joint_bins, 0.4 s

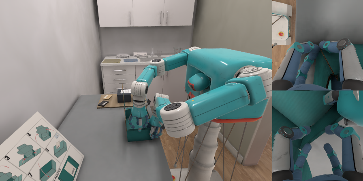R joints 88 -4 -76 50 82 -83 -26, 455 116 897, 3 1 -100, -11 99 0, 40, tips 0 -27 123, 27 0 123, 0 27 123, -27 0 123. L joints 71 30 -88 110 -121 89 155, 374 109 816, 19 19 -96, 51 82 26, 6, tips 0 14 120, 4 0 117, 0 -6 118, -12 0 119. Torso joints 456. Base. Camera 477 745 1374, -2 -92 -40, -100 2 -1

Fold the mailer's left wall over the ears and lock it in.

122 133 128 135 126 135 134 80 128 128 128 128 128 128 128 128 128 128 128 128 128 128 128 128 128 128 128 0 128 128 128 128 128 128 128 128 128 128 128 128 128 128 128 128
